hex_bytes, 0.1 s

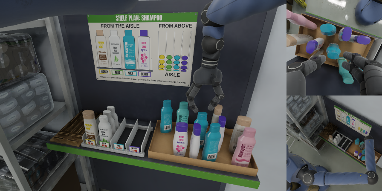R 250 379 645, 0 100 -1, -100 0 0, 46, tips 0 -35 176, 15 34 178, -15 33 178. Base. Camera 605, -1 45 90, 100 2 0

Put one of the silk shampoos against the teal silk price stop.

7FF7EC84480A7FA864B36800800800800800800800800800800800800
